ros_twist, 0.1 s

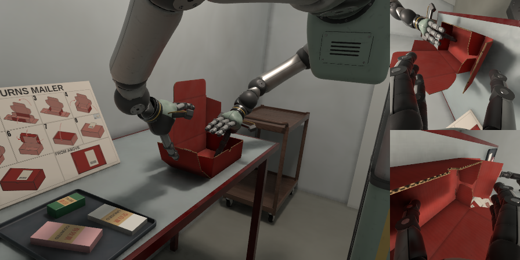R 411 -36 78, 13 81 -57, -14 59 80, 126, tips 0 -74 145, 23 74 146, 0 74 147, -23 75 147. L 426 181 168, 1 -86 -51, -17 50 -85, 126, tips 0 74 145, 23 -74 147, 0 -74 147, -23 -71 150. Base. Camera -18 865 407, 48 -83 -28, -86 -51 6

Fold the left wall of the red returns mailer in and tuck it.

right_twist: {linear: {x: 0.000, y: 0.000, z: 0.000}, angular: {x: 0.00, y: 0.00, z: 0.00}}
right_gripper: {position: 0.126}
right_thumb: {thumb_x: 0.000, thumb_y: 0.000, thumb_z: 0.000}
right_index: {index_x: 0.000, index_y: 0.000, index_z: 0.000}
right_middle: {middle_x: 0.000, middle_y: 0.000, middle_z: 0.000}
right_ring: {ring_x: 0.000, ring_y: 0.000, ring_z: 0.000}
left_twist: {linear: {x: -0.041, y: 0.032, z: -0.041}, angular: {x: 0.08, y: 0.58, z: 0.45}}
left_gripper: {position: 0.126}
left_thumb: {thumb_x: 0.000, thumb_y: 0.000, thumb_z: 0.000}
left_index: {index_x: 0.000, index_y: 0.000, index_z: 0.000}
left_middle: {middle_x: 0.000, middle_y: 0.000, middle_z: 0.000}
left_ring: {ring_x: 0.000, ring_y: 0.000, ring_z: 0.000}
cmd_vel: {linear: {x: 0.000, y: 0.000}, angular: {z: 0.00}}
